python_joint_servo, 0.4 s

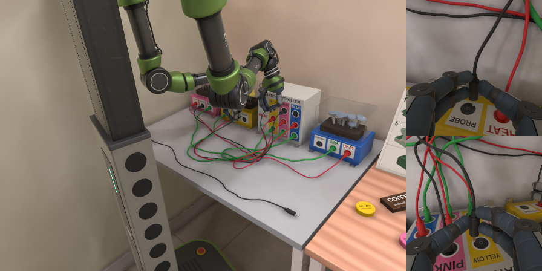R joints -33 15 86 -29 -104 -79, 502 20 174, 0 21 -98, -29 93 20, 5, tips 0 -12 144, 12 10 145, -12 11 146. L joints -4 -2 90 -26 -91 -74, 456 212 67, 10 -22 -97, -17 96 -24, 6, tips 0 12 144, 12 -10 146, -12 -12 145. Torso joints 829. Base. Camera -267 -834 701, 41 77 -49, 86 -51 -10
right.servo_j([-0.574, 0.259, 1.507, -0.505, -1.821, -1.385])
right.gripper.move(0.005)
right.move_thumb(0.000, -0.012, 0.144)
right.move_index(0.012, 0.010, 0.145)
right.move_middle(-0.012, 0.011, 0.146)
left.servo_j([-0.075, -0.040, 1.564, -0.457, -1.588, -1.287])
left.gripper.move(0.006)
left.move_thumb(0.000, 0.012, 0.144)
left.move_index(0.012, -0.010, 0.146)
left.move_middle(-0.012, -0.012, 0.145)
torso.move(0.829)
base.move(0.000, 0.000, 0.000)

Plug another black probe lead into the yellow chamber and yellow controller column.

right.servo_j([-0.593, 0.290, 1.416, -0.492, -1.763, -1.356])
right.gripper.move(0.000)
right.move_thumb(0.000, 0.007, 0.135)
right.move_index(0.012, -0.004, 0.139)
right.move_middle(-0.012, -0.005, 0.139)
left.servo_j([-0.095, -0.003, 1.479, -0.451, -1.537, -1.262])
left.gripper.move(0.000)
left.move_thumb(0.000, -0.006, 0.135)
left.move_index(0.012, 0.004, 0.139)
left.move_middle(-0.012, 0.003, 0.139)
